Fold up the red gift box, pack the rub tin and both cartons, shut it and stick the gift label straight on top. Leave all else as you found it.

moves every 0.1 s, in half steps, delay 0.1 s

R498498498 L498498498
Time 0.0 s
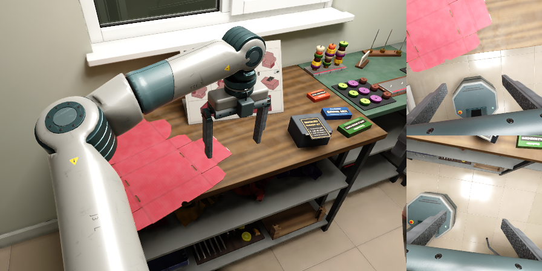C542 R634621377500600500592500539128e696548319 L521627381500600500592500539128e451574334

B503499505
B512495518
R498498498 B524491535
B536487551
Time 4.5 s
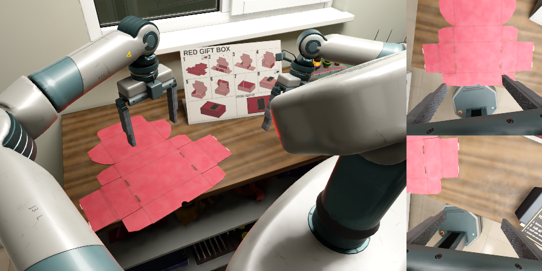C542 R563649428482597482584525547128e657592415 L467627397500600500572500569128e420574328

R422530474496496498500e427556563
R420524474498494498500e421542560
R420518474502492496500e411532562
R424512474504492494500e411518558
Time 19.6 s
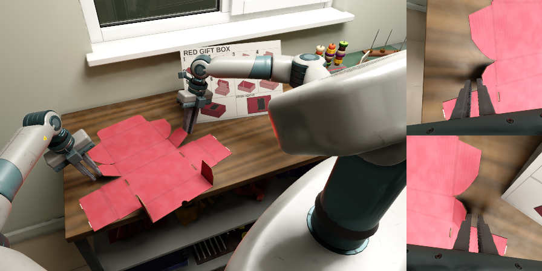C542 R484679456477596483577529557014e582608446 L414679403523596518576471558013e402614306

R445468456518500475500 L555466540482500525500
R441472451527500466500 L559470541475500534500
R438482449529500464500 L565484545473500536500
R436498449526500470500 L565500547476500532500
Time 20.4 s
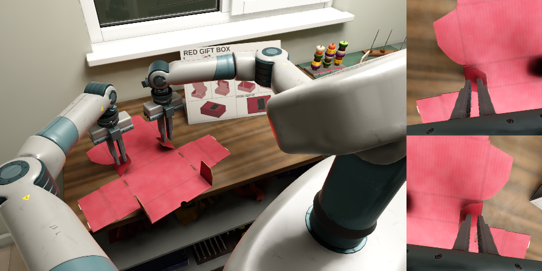C542 R466677443500600500580500560014e552602442 L431677416500600500580499560013e419605331

R500540496 L502540498
R502514498 L500514496
R502464498 L498456496
R502420500 L499408492
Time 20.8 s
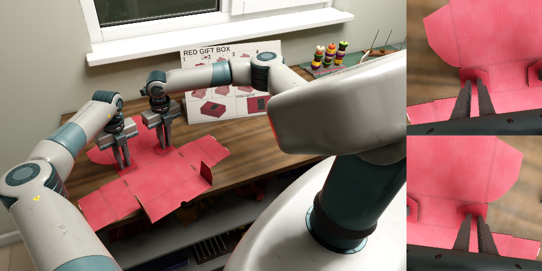C542 R465684442500600500580500560014e550605442 L432684417500600500580500560013e421609332

R502378504496500498500 L508372477506500502500
R505366508490500493500 L521372455512500507500
R507402519479500486500 L535410430517500513500
R504448528470500478500 L544452415523500516500
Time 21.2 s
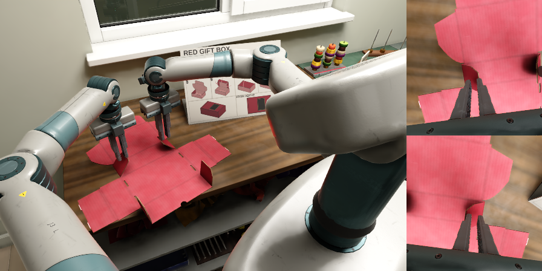C542 R466670443501600499580500560014e551598442 L433669415498600503580500560013e417601329

R503488534462500475500 L551486408525498516500
R502502532464498477500 L548502415523498514500
R502506526469498480500 L544504425521500512500
R504504522473498482500 L539502435517500511500
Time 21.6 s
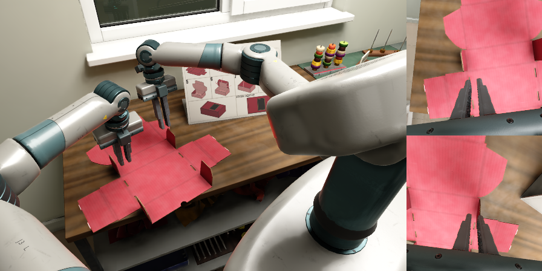C542 R466664448512597481580502560014e541598439 L440663402489598515580499560013e407597317

R504506522475500482500 L537502437515500509500
R505504516479500486500 L542504427519500511500
L553506406527500518500
R504498500 L567506383532500522500
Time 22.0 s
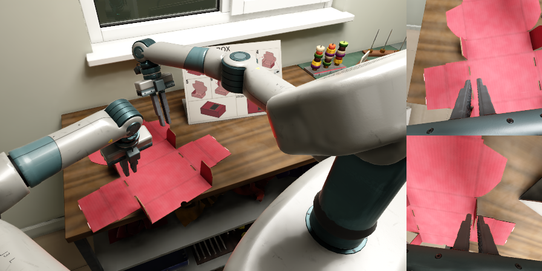C542 R467665452521592466580504560014e526600431 L445664392483595525580498560013e403597310

L578504367536500525500
L571502385533500520500
L546500423
hold
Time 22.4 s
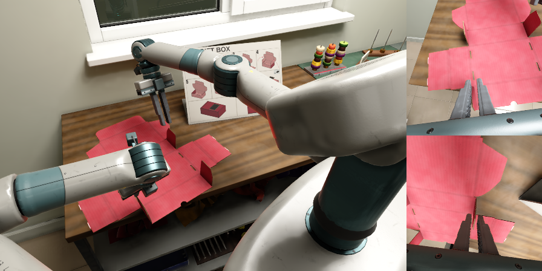C542 R467665453523591464580504560014e522601429 L456665374472586542580497560013e401600306

hold
hold
hold
hold
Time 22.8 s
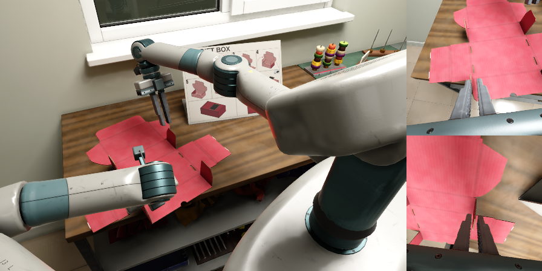C542 R467665453523591464580503560014e522601429 L458665370470584545580496560013e401602307

L502498498
hold
R506498496 L504500498
hold
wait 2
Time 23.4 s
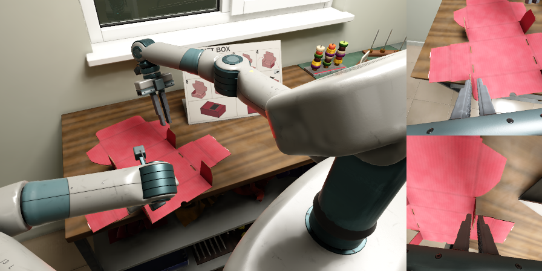C542 R467665453523591464580503560014e523601429 L459665370470584545580496560013e401602307

hold
R503528492500500500526 L500522496502498500526
R503558488 L502546494
R503584486500498500500 L503566492
R503588486e485546489 L503570492500498500500
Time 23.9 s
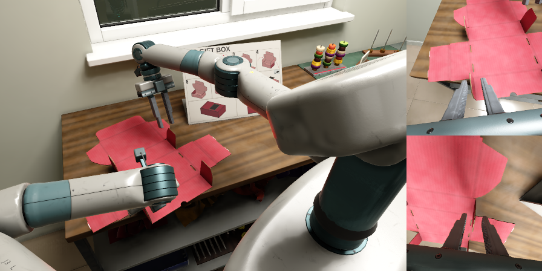C542 R467667453523591464580503560035e523603429 L459667369470584545580496560031e401604307

R503564488 L502552494
R505536492
hold
hold
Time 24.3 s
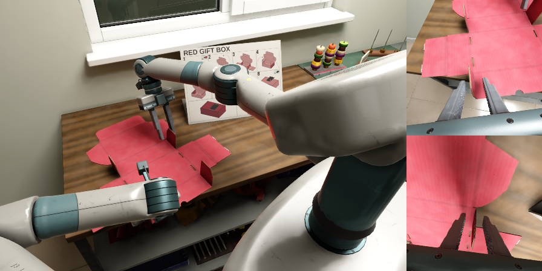C542 R467680451523591464579503561040e523608429 L459677369469584545579496561039e402611307

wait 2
R502498496 L500498498
hold
L498496498
hold
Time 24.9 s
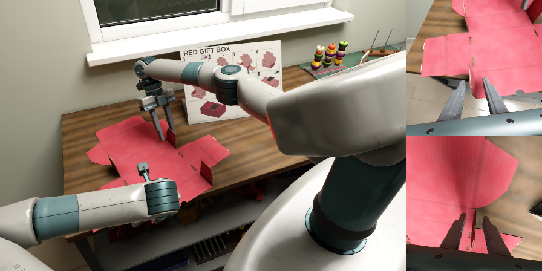C542 R467681451523591465579503561040e523608429 L459677369469584545579496561039e402611307

hold
hold
hold
R502498496500500500460 L502498500500500500460
hold
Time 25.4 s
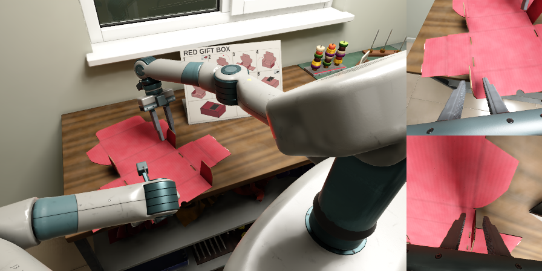C542 R467681451523591465579504561040e523608429 L459677368469584545579496561039e402611307

hold
hold
L500500498
hold
L498498502490500493500
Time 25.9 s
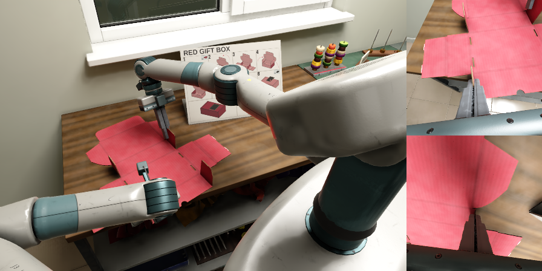C542 R467681451523591465579503561002e523608429 L459677369469584545579496561002e402611307

L491492507473500482500
L487486513456498469500
L485484517447498460500
L482484521443496454500
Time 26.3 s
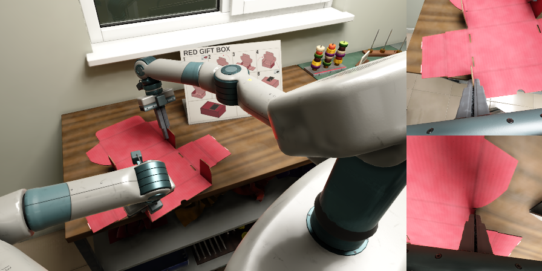C542 R467681451523591465580504560002e523608429 L458676370478592532579498561002e401607306

L482486523443496452500
L482488523443496452500
L482492525443496454500
L482496525441498453500
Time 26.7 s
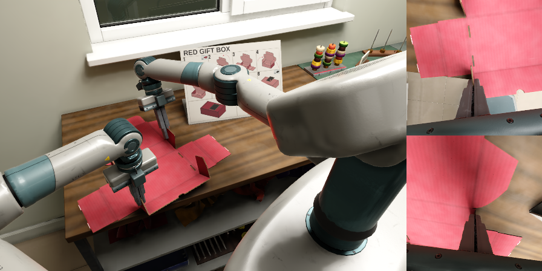C542 R467681451523591465580503560002e523608429 L455673373502600502579497562002e400602305

L482498525441498455500
L482502525443498456500
L484506523445498458500
L484508521447498460500e577532594
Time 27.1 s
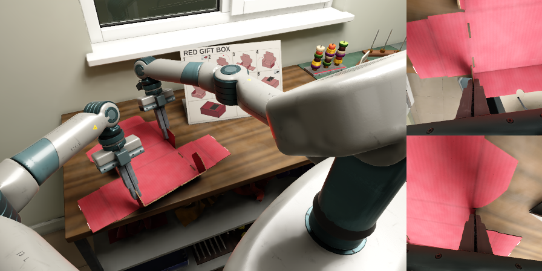C542 R467681451523591465580503560002e523608429 L451673378526592470578498563002e406606315

L487510517453498462500e583520598
L489510515456498467500e595516603
L491508513466498473500e591518591
L495504508477500484500e571516564
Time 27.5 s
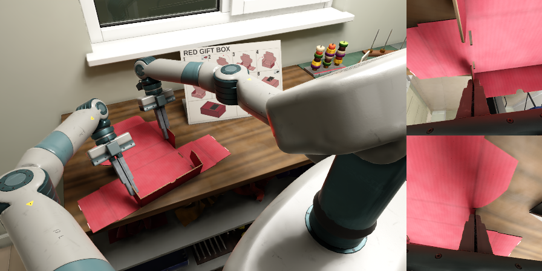C542 R467681451523591465579504561002e523608429 L449674380542576450577499564002e418610329

Le543510537
hold
hold
hold
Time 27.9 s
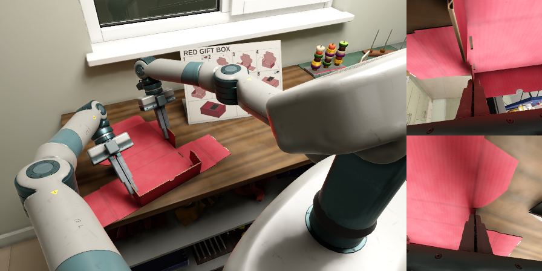C542 R467681451523591465580503561002e523608429 L449675382547567443577499563002e425611336

hold
R504494494508500505500 L502494500504498502540
R507490492515500511500 L502488502508498507540e490478493
R507486490523500518500 L502484504511498509540e485466491
R509484491525500520500 L502480504513500511526e483458489
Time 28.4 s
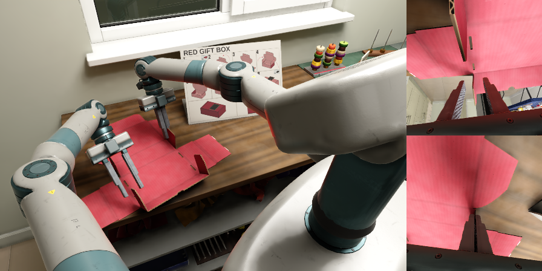C542 R467680451521593469579503561002e527607431 L449674382546569445577499564053e425610336

R509482489530500524500 L504472506513488517500e473448480
R509478487536498529500 L503454512510470525500
R511476483543498535500 L507438517508452533500
R516474479549498540500 L506426521507438539500
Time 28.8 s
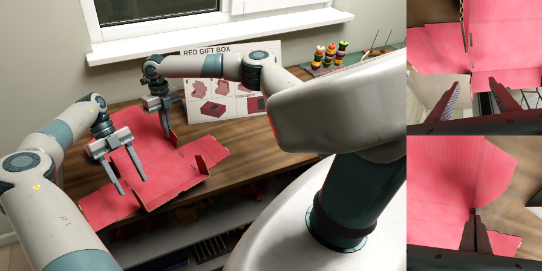C542 R468677450509598485579502561002e543603440 L449670384543577453572503570068e420602332

R518474477553498544500 L509426519507430543500
R518476473557498544500 L510444507507426543500
R518480473557498546500 L511466493507422541500
R520484471559498547500 L509486481507422539500
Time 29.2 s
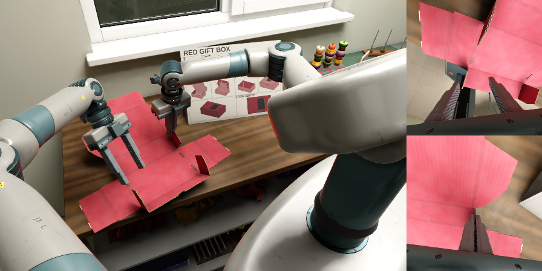C542 R471674447487598514579502562002e562599445 L450660387538588471540513591068e413588324

R520488469557498544500 L508494473505420538500
R522492468557498544500 L508498471505420538500
R522496468555498542500 L508500469505420538500
R522500468555498544500e522568496 L508500469505420538500
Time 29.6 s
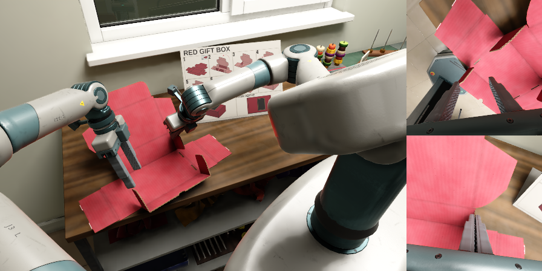C542 R474671442464583543578501563002e575601446 L452659383526596488496514599068e407577314

R520504467555498542500e509580493 L509500467505420538500
R520508467557500544500e499592490 L507500466505420538500
R518510469551500540500 L504498468505428535500
R514508477534500527500 L504498476504450524500
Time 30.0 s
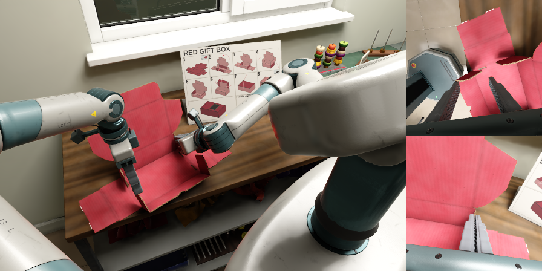C542 R478671438447555565577500563002e578612446 L453659378508600498453505588068e409564309

hold
hold
L500498496500496502500
hold
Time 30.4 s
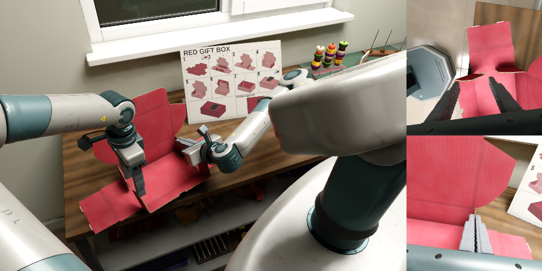C542 R479671436442542570577500564002e577621444 L453659376500600500439500580068e412556310

hold
hold
L504534494
L504562496500498498500
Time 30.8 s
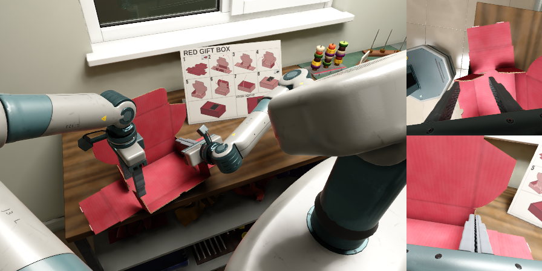C542 R479671435442542570577500564002e577621444 L453659376500600500439500579068e413556310

L493562510
L476538530
L462512547
L456508555
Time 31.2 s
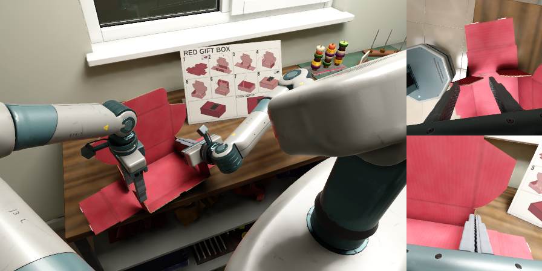C542 R479671435442542570577500564002e577621444 L452666378501600500438501579068e412562312

L454516555
L456526551
L463532541
L472534532
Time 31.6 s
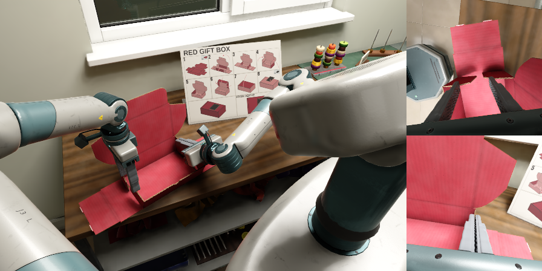C542 R479671435442542570577500564002e577621444 L445667387502600499438502579067e412566315

L483530517
hold
hold
L498518498
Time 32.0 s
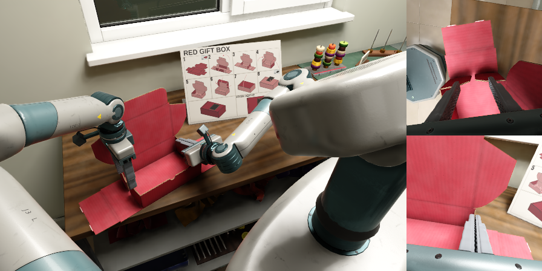C542 R479671435442542570577500564002e577621444 L443669390501600499438501578066e412569317

hold
hold
R500502502502500500512
hold
hold
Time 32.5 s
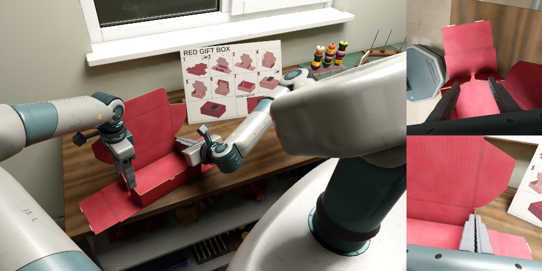C542 R479672435442543570577500564013e577621444 L442669390501600500438501578067e412569317

L500518496
R505488492491502491500e504492502
R514468479474504478500e508480505
R526448468457504465500e512468505
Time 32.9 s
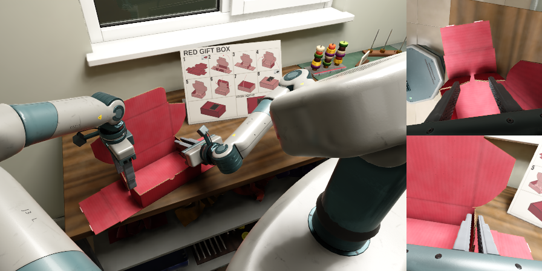C542 R479672435443543570577500564014e577621444 L442669390500600501438500578067e412569317

R543444467445502456500e528466506
R562450477440502449500e542470507
R583466496436500447500e562466505
R601482516432500445500e578458504
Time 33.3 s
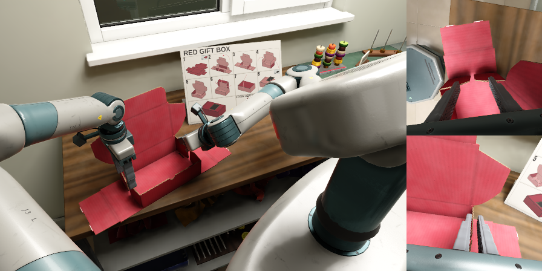C542 R485664432456569557579500562014e581616445 L442669390500600501438499578067e412569317

R617506545434500449500e600456499
R627526572437500453500
R630544590443500458500
R627556600447500460500
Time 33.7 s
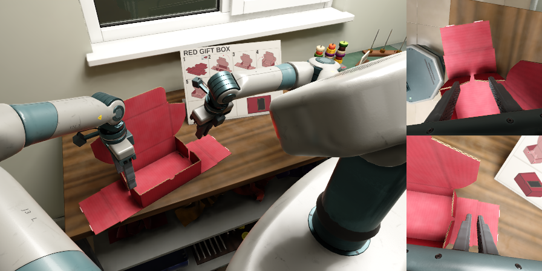C542 R499663435476592532579499562014e595610445 L442669391500600501438499578067e412569317

R604586584458500469500
R576614560470500476500
R542610531
R517582511
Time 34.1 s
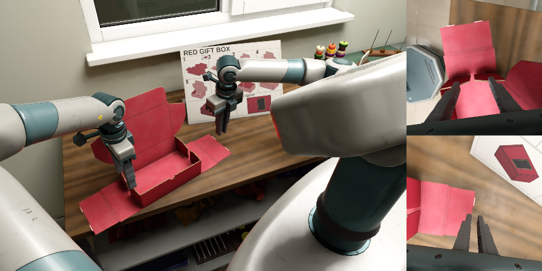C542 R519676451497600503578501562014e605611443 L442669391500600501438499578067e412569317

R498544496
R485518487
R485498487
R487486489500500500500e484488505
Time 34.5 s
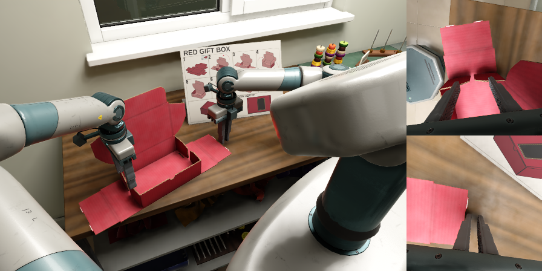C542 R521686452500600500578500562013e605616443 L442669391500600501438499578067e412569317

R490472493e488484505
R489458491 Le503508508
R485452487
R481450485
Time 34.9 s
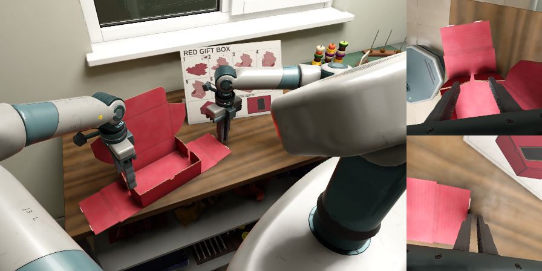C542 R520683451501600500578499562013e603614443 L442669391500600501438499578067e412568317

R475452480
R470456476
R470464476
R473474480
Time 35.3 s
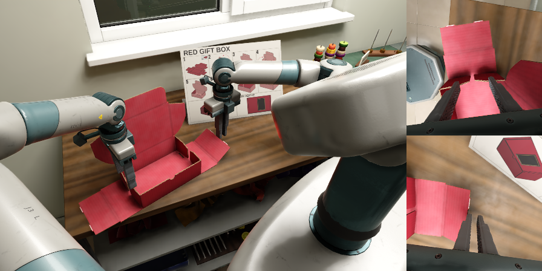C542 R518676449501600500579499562013e601611444 L442669391500600501438499578067e413568317

R490494493493500510500
R511512509487500517500
R530524524480500525500
R538528531480500527500
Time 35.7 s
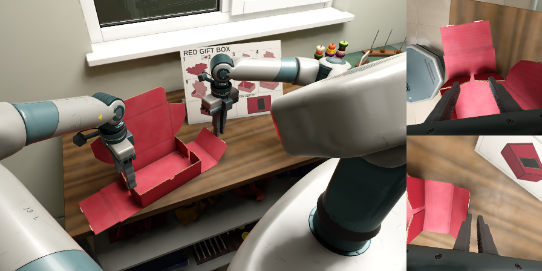C542 R516674448498600498578502562013e601611444 L442669391500600501438499578067e413568317

R532532526491500515500 L500518494498500500500
R519538515502500500500
R508544507513500485500
R500546500518500479500
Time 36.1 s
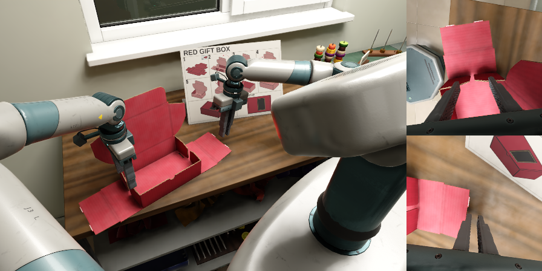C542 R521679452489599491577514562014e611613442 L442669391500600501438499578067e413568317

R492536493515500481500
R485520487
R481496485500500500500
R483476485491500511500
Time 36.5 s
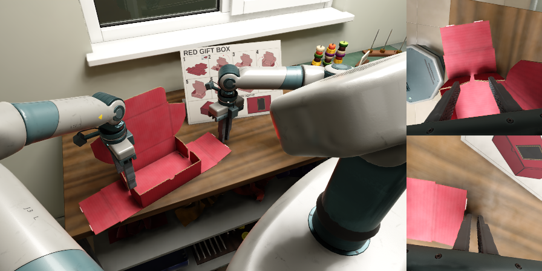C542 R520685452498600498578502562014e606615443 L442669391500600501438499578067e413568317

R483462485487500519500
R481454483482500523500
R477454480482500523500
R474456478482500521500
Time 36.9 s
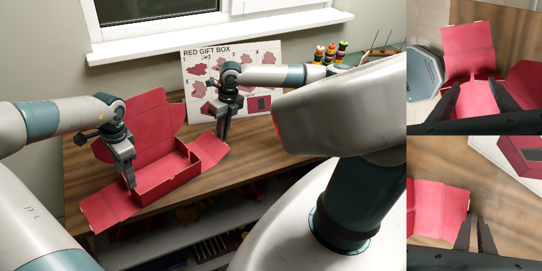C542 R518681450491599493578511562013e608614442 L442669391499600501438499578067e413568318

R468462474485500519500
R464470471487500515500
R466492473495500508500e488500503
R472520478502500498500
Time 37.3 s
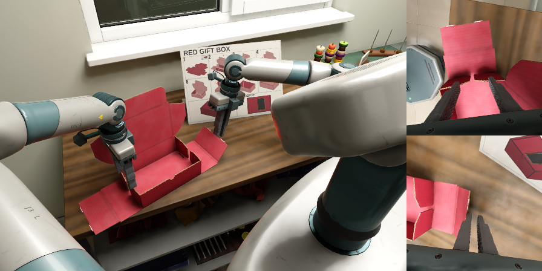C542 R514675447481597485576524560013e610613442 L442669391499600501438499578067e413568317

R475542480507500492500
R476550478507500490500
R474528476498500504500
R472498476485500517500
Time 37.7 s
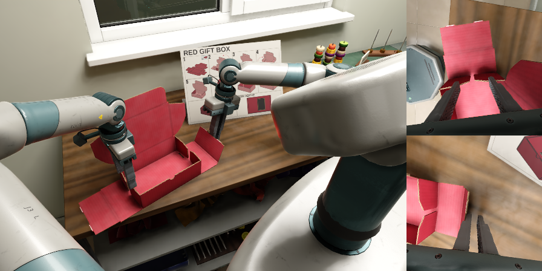C542 R510679444483598487577522560014e606615443 L442669391500600501438499578067e413567318

R470470474476500530500
R468454474473500534500
R462450469471500536500
R460452467473500536500
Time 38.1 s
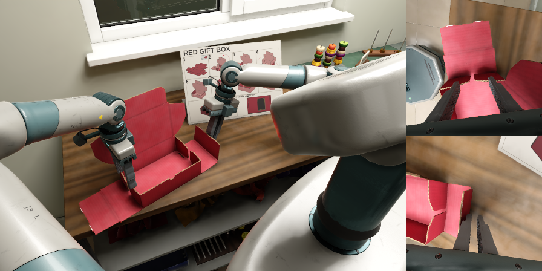C542 R506677441472594478574535558013e608616442 L442669391499600501438499578067e413567318

R468464474478500528500
hold
hold
hold
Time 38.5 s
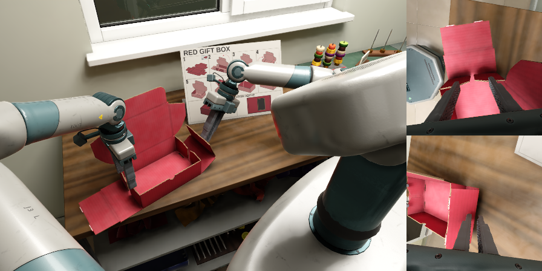C542 R502671437459585468567552553014e612618441 L442669391499600501438499578067e413567317

hold
R479502490493500510537
R459504481487500515500
R438504465
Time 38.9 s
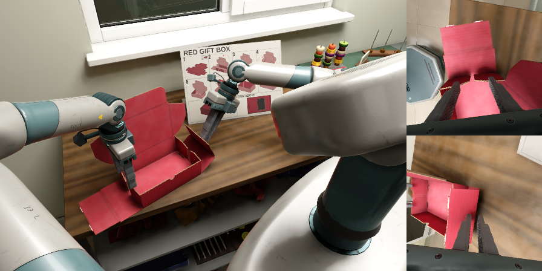C542 R501671436457584466566555552015e613618440 L442669391499600501438499578067e413567318

R429502455496500504500e449516510
R431498453509500491500e424496518
R439498455520500477500
R451498462526502468500
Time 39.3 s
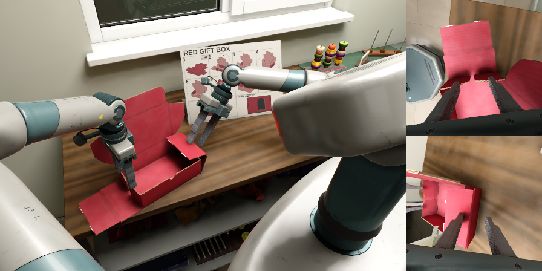C542 R492670430453579462562561549051e607620441 L442669391499600501437499578067e413568318

R458500469531502462500
R466500475533502460500
R472504478533500460500
R481514485533500460500
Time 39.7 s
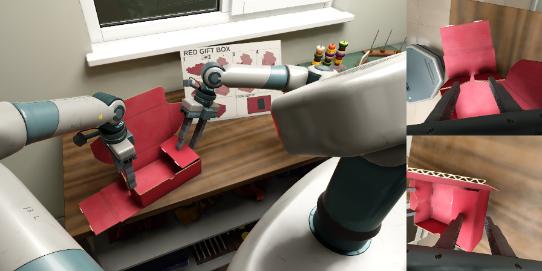C542 R485670426465590472570545555051e591616445 L442669391500600501437499578067e413568318

R489526491533500460500
R494540496533500460500
R496548498531500462500
R496538498522500472500
